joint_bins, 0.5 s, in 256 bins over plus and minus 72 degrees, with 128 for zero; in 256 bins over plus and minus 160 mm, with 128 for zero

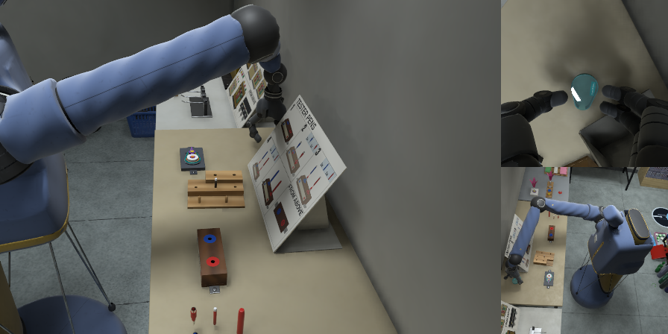R joints 111 2 -120 79 -64 26 -139, 840 123 40, -1 0 -100, 60 -80 0, 54, tips 0 -39 163, 15 37 165, -15 37 165. Torso joints 551. Base. Camera 254 -1064 797, 34 77 -55, 93 -36 7

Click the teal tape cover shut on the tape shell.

125 128 128 127 129 126 132 80 128 132 127 128 125 127 128 125 127 128 128 128 128
